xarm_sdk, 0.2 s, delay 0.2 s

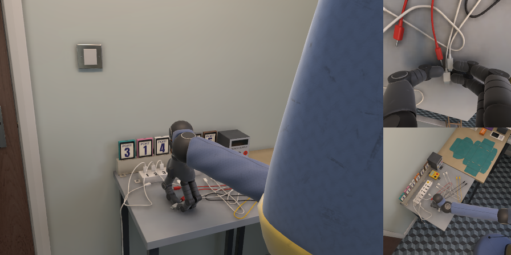R 758 -312 0, 0 0 -100, -100 0 0, 15, tips 0 -18 157, 15 21 158, -15 18 158. Base. Camera 47 349 602, 67 -67 -31, -70 -72 4
arm.set_servo_cartesian([758.1, -311.7, 0.5, 179.8, 0.2, -89.7])
arm.set_gripper_position(86)
arm.move_thumb(0.0, -18.5, 156.9)
arm.move_index(15.2, 20.7, 158.3)
arm.move_middle(-15.2, 18.0, 158.4)
base.move(0.0, 0.0, 0.0)

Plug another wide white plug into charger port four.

arm.set_servo_cartesian([757.6, -311.3, -1.8, 179.8, 0.2, -89.8])
arm.set_gripper_position(0)
arm.move_thumb(0.0, -15.4, 156.1)
arm.move_index(15.2, 17.7, 158.4)
arm.move_middle(-15.2, 15.0, 158.5)
base.move(0.1, 0.0, 0.0)
